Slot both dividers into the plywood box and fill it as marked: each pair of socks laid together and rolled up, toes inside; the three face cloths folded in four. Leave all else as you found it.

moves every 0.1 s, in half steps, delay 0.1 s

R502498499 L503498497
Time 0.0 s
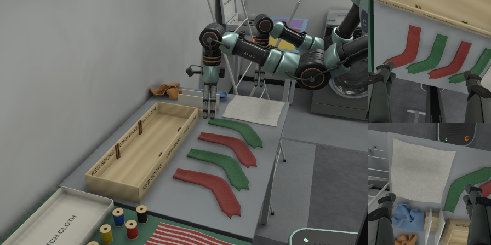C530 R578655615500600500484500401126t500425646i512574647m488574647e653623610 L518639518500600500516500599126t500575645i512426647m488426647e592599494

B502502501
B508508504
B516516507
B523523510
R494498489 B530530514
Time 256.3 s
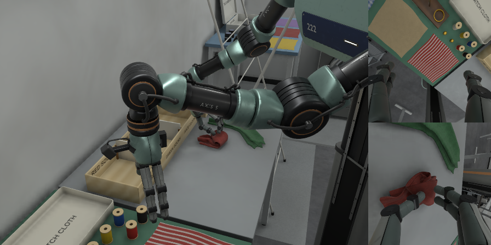C530 R527688556557578474570437466019t500481646i512517647m488517646e560597563 L476624392500600500467500594126t500575645i512426647m488426647e553584405

R512498495508500516500t500496500i500505500m500505500
R513498494512498524500t500496500
R515498496513500528500t500495500i500505500m500505500
R513498494514500533500
R513498494514500533500t500496500i500504500m500505500
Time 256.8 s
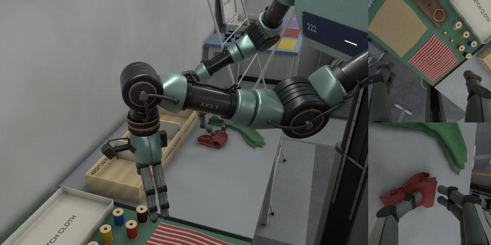C530 R529688556544588481579452462030t500476646i512523647m488523646e571593571 L477624392500600500467500594126t500575645i512426647m488426647e553584405

R514500491514500533500t500496500i500504500
R512502493514500533500t500496500i500504500m500504500
R512502495514500533500t500496500i500504500m500504500
R512504495514500533500t500496500i500503500m500504500
R512508495516500531500i500503500m500503500
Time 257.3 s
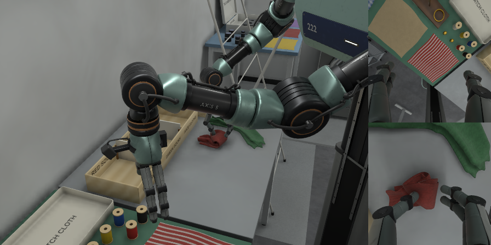C530 R532689555512599495590488458043t500470646i512529647m488529646e586583579 L476624392500600500467500594126t500575645i512426647m488426647e553584405

R511508494516500531500t500498500m500502500
R509508495514500533500
R507506496513500531500
R504506499513500528500
R502506499513500528500
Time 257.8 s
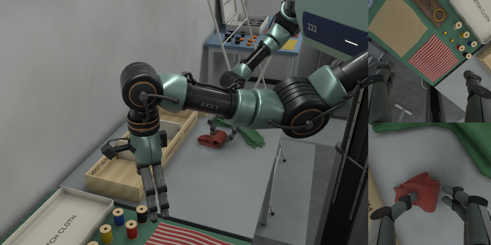C530 R533692554483598508589519458047t500467646i512532647m488532646e599584575 L477624392500600500467500594126t500575645i512426647m488426647e553584405

R503506497515500527500t500501500i500499500m500499500
R504506499513500525500
R503504500511500522500
R502502499508500516500
R502502499506500511500
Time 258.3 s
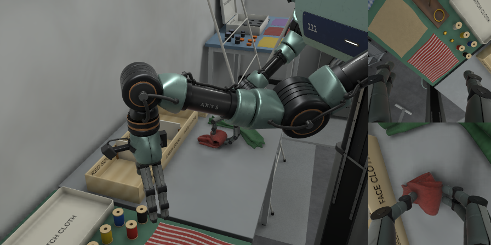C530 R532693554461590519582543462046t500468646i512531647m488531646e610588566 L477624392500600500467500594126t500575645i512426647m488426647e553584405

R502500499502500506500
hold
hold
R503498500501500502500t500501500
R501498502503500503500t500505499i500497500m500497500
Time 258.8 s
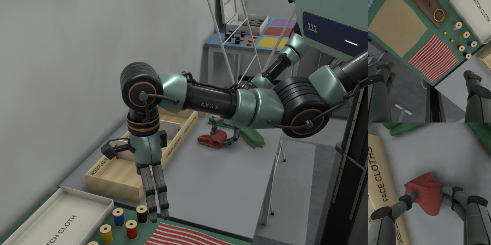C530 R532694554458588520580547462046t500468646i512531647m488531646e611588565 L476624392500600500467500594126t500575645i512426647m488426647e553584405

R498498501501500504500t500508498i500494499m500495499
R497498500502500506500t500509498i500492499m500493499
R497498503502500506500t500508499i500493499m500493499
R497496503502500506500t500506499i500494499m500494499
R498496501504500505500t500506499i500495499m500494499
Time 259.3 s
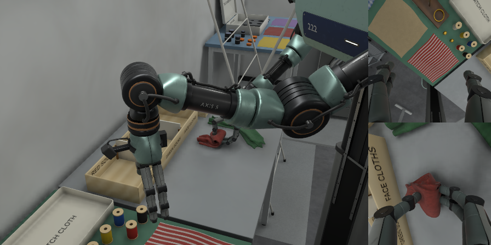C530 R531694555454586522578551463029t500478644i512523646m488524646e612589564 L476624392500600500467500594126t500575645i512426647m488426647e553584405

R500498500503500503500t500505499i500495499m500495499
R497496500t500505499m500495499
R498496501500500503500i500496500
R500496500t500504500i500496500m500496500
R500498500501500502500m500496500
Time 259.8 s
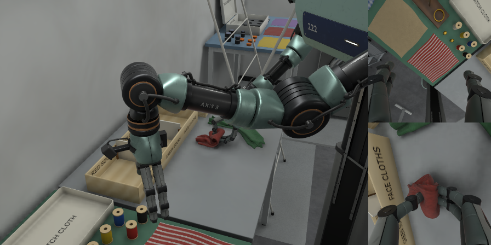C530 R530693555452585523577553464020t500482643i512519645m488520645e612589564 L476624392500600500467500594126t500575645i512426647m488426647e553584405

Rt500504499i500496499m500496500
Rt500505498i500496499m500495499
R503494500499500496500i500495499
R500492500495498488500t500505499
R498488501492498481500m500496499
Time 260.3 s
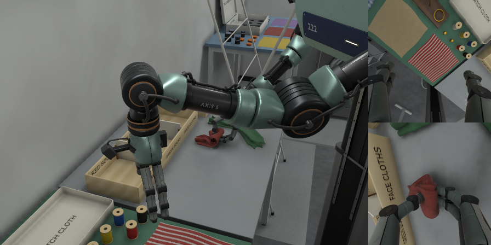C530 R530693556453585523577552464016t500484644i512516645m488517645e611589564 L476624392500600500467500594126t500575645i512426647m488426647e553584405

R496486501488498476500
R497486500487498472500t500505498i500496499m500495499
R497486500486498470500
R497488500486500470500
R494490499487500469500t500505499
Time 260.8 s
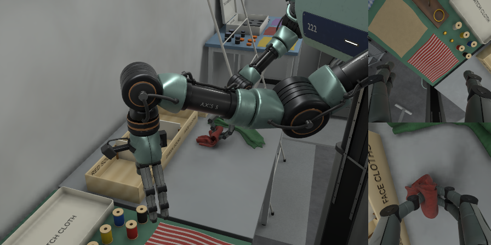C530 R529690556476596512588527461014t500485644i512516646m488517646e597582577 L476624392500600500467500594126t500575645i512426647m488426647e553584405

R497492500486498467500i500495499
R497492500485498466500
R494492499485500466500m500495499
R494492499485500466500t500505498i500495498
R497494500486500467500t500506498m500494498
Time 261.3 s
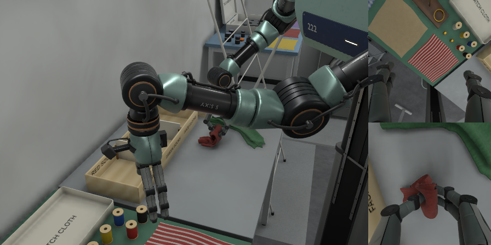C530 R528689556506600498592494460014t500485644i512516646m488517646e583583579 L476624392500600500467500594126t500575645i512426647m488426647e553584405

R497496500487500469500i500494498m500494498
R496498498487500469500
R496500498486500467500
R497502500486500467500
R497504500486500467500
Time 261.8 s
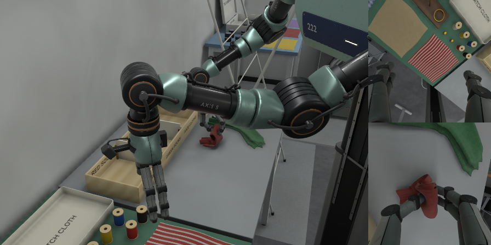C530 R527688556536592486585462463013t500486644i512515646m488517646e572592571 L476624392500600500467500594126t500575645i512426647m488426647e553584405

R496504498487500469500
R496504498489500471500
R497504500488500473500
R499504498491500476500
R502502499494500484500
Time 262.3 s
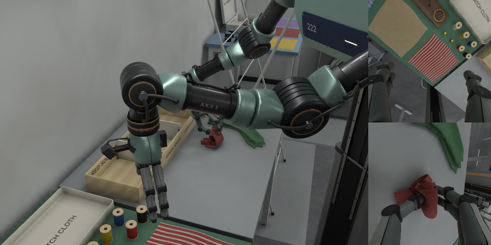C530 R526690555559576474570435470013t500486644i512515646m488517646e555600557 L476624392500600500467500594126t500575645i512426647m488426647e553584405

R502500499497498490500
R503498500
R503496500500500497500
hold
hold
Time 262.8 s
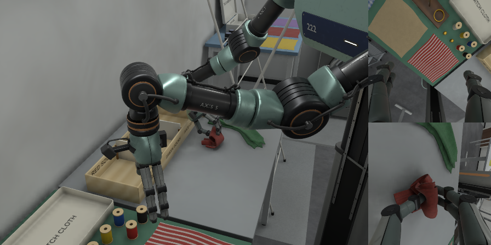C530 R526690555565571473565430472013t500486644i512515646m488517646e549600554 L476624392500600500467500594126t500575645i512426647m488426647e553584405

R503498497
hold
hold
R505498496
hold
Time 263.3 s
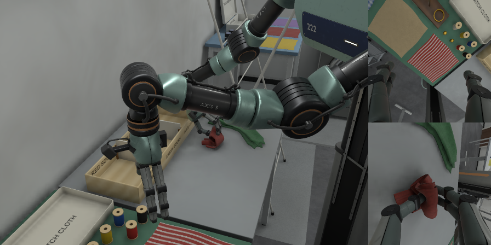C530 R526690555565571473565430471013t500486644i512515646m488517646e549600554 L476624392500600500467500594126t500575645i512426647m488426647e553584405

hold
R502496499
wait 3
R502496499501500504500
R500496500502500506500
R500496503504500507500t500503499i500496499m500495499
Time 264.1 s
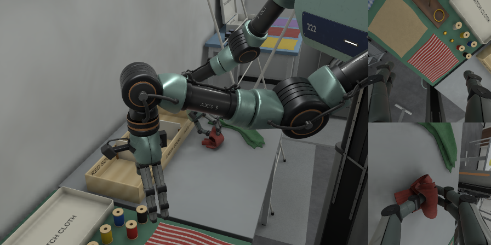C530 R526690555564572473566431471013t500486644i512515646m488517646e551600555 L476624392500600500467500594126t500575645i512426647m488426647e553584405

R495496504505500512500t500498501i500499500m500499500
R494496505506500513500t500496501i500502500m500501500
R494496502505500512500t500495501i500503500m500502500
R493496501505500512500t500496501i500504500m500502500
R494498502505500512500t500495501i500504501m500503500
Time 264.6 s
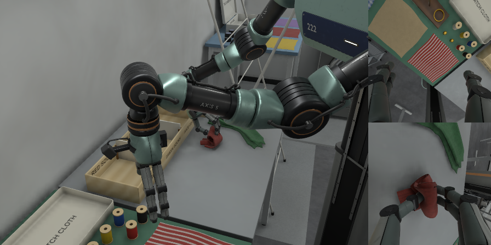C530 R524690556556580477573439468021t500481645i512518646m488519647e557599560 L476624392500600500467500594126t500575645i512426647m488426647e553584405

R491498502505500512500i500502500
R491498502503500510500
R493498504503498510500t500500499
R494498502506498513500
R495498504508500516500
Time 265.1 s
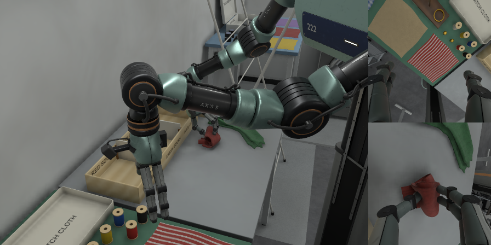C530 R521690557548585480579448467027t500477646i512521647m488521647e560598563 L476624392500600500467500594126t500575645i512426647m488426647e553584405

R497496503509500521500m500499500
R498496501510500525500t500504499i500497499m500496499
R500494500511500529500t500507498i500495498m500494498
R500494500511500529500t500508498i500494498m500493498
R499494498510500528500i500495499
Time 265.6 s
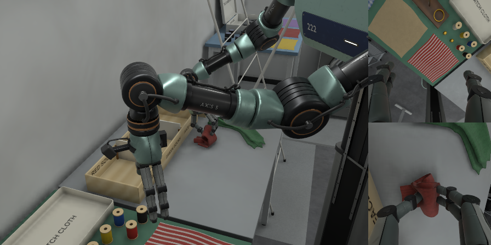C530 R519690558530595489587468463021t500480644i512519646m488519646e570593570 L476624392500600500467500594126t500575645i512426647m488426647e553584405

R500496497507500521500i500497500
R502496499506500513500t500501500i500499500m500499500
Rt500500501
Rt500499501i500500501m500500501
Ri500501501
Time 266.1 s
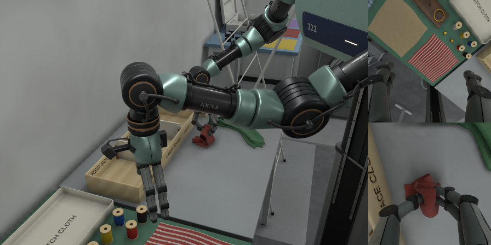C530 R518689558514599495591485462018t500482645i512516646m488517646e576589575 L476624392500600500467500594126t500575645i512426647m488426647e553584405

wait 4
R503496500
hold
hold
hold
Rt500499500m500500499
R504496499497500497500t500500501m500499500
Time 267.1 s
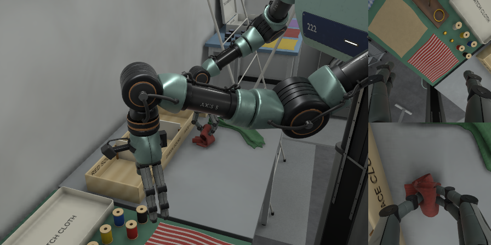C530 R518689558514599495591485462019t500481645i512517646m488517647e576588575 L476624392500600500467500594126t500575645i512426647m488426647e553584405

R507494496498500494500t500504499i500498499m500497499
R507494496496502493500t500508498i500495499m500494499
R509494495494502489500t500509497i500493498m500493498
R510496497494500487500
R512498495494502484500t500507498m500494499
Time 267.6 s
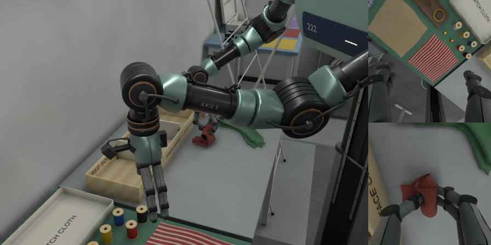C530 R520688558521597491590477462013t500484645i512514646m488515646e574589574 L476624392500600500467500594126t500575645i512426647m488426647e553584405

R513498494493502482500t500505498i500496499m500495499
R516498494491502479500t500504499i500497500m500496499
R518500493490502475500t500503499i500498500
R518500493488502473500t500502500m500497499
R518500493488500473500i500498499m500498499
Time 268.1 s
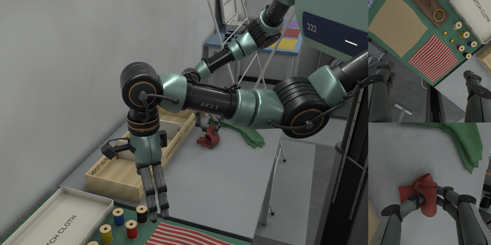C530 R524689556540590483582457463013t500485645i512515647m488514647e568594568 L476624392500600500467500594126t500575645i512426647m488426647e553584405

R518500493490500475500t500501500
R516502492490500475500
R515502493490500475500i500499500
R513504494491500476500t500501500m500498500
R512504495493500482500
